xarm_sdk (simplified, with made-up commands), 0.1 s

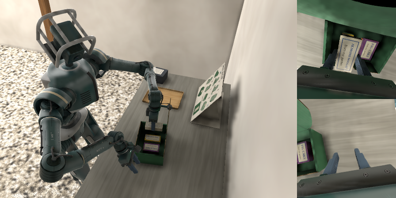R 447 -227 124, 45 4 -89, 10 -99 0, 46. L 462 66 137, 1 0 -100, 12 -99 0, 49. Base. Camera 678 -942 1136, -19 76 -62, 97 26 2
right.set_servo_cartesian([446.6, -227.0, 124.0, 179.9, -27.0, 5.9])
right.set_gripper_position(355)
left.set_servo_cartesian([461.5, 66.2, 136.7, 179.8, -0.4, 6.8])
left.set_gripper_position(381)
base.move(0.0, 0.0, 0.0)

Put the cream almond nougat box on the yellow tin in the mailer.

right.set_servo_cartesian([446.6, -226.9, 124.2, 179.9, -27.0, 5.9])
left.set_servo_cartesian([461.5, 66.2, 108.2, 179.8, -0.3, 6.8])
left.set_gripper_position(304)
